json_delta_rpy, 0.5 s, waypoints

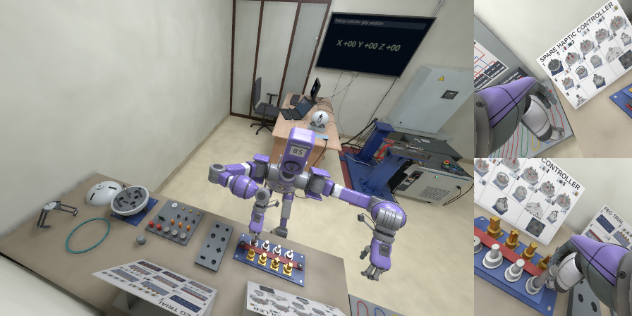R 493 -99 129, 0 1 -100, 100 0 0, 17, tips 15 31 124, 24 63 125, 6 63 125, -10 42 56. L 530 354 243, 0 0 -100, -100 0 0, 50, tips 15 -14 124, 24 -80 125, 6 -79 125, -10 -40 66. Base. Camera 961 -102 1000, -75 -21 -63, -31 95 6

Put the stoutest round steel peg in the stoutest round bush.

{"right": {"position": {"x": 0.2, "y": 0.0, "z": -9.3}, "grip": 0.02, "thumb": {"thumb_x": 1.0, "thumb_y": 19.0, "thumb_z": -6.0}, "index": {"index_x": -2.2, "index_y": -10.3, "index_z": -3.0}, "middle": {"middle_x": -0.7, "middle_y": -10.1, "middle_z": -3.4}, "ring": {"ring_x": 0.0, "ring_y": 0.8, "ring_z": 0.0}}, "left": {"position": {"x": -0.2, "y": 0.1, "z": 0.0}, "thumb": {"thumb_x": 0.1, "thumb_y": 0.1, "thumb_z": 0.0}, "middle": {"middle_x": 0.0, "middle_y": -0.7, "middle_z": -0.1}, "ring": {"ring_x": 0.0, "ring_y": 0.4, "ring_z": -0.3}}, "base": {"forward": 0.2, "left": 0.2, "turn_left": 0.0}}
